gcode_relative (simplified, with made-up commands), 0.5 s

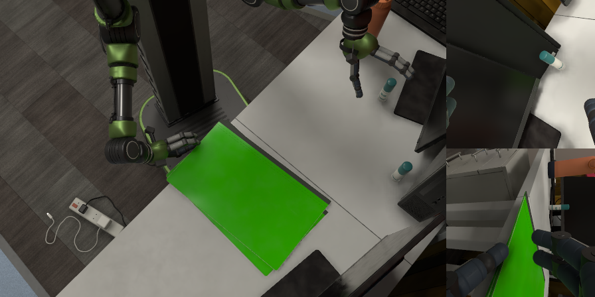R 309 -147 24, 14 95 -29, 4 29 96, 23, tips 0 -21 145, 12 20 146, -12 19 146. L 517 320 278, 84 17 -51, -35 -54 -76, 126, tips 0 75 145, 12 -74 147, -12 -74 147. Camera 834 -304 1378, -32 16 -93, 51 86 -3

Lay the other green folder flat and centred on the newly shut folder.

T1 G91 G1 X-14.5 Y-46.3 Z33.0 A-7.1 B1.3 C1.0 S56.2
T1 M100 (thumb) 0.0 -17.8 0.4
T1 M100 (index) 0.0 18.6 0.4
T1 M100 (middle) 0.0 18.3 0.1
